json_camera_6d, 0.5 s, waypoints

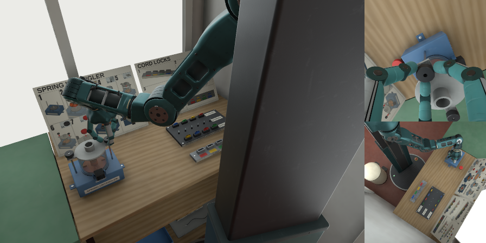R -273 61 906, 0 81 59, -43 53 -73, 30, tips 0 -23 152, 21 12 152, -20 11 153. Base. Camera 759, 0 -80 -60
{"arm": {"position": [-0.273, 0.061, 0.906], "rotation": [0.902, 0.256, -0.347, -0.432, 0.535, -0.726], "gripper": 0.030, "thumb": [0.000, -0.023, 0.152], "index": [0.021, 0.012, 0.152], "middle": [-0.020, 0.011, 0.153]}, "base": [0.000, 0.000, 0.000]}

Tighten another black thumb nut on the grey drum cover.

{"arm": {"position": [-0.271, 0.061, 0.906], "rotation": [0.789, -0.373, 0.487, 0.614, 0.463, -0.639], "gripper": 0.033, "thumb": [0.000, -0.024, 0.152], "index": [0.021, 0.012, 0.152], "middle": [-0.022, 0.013, 0.153]}, "base": [0.000, 0.000, 0.000]}
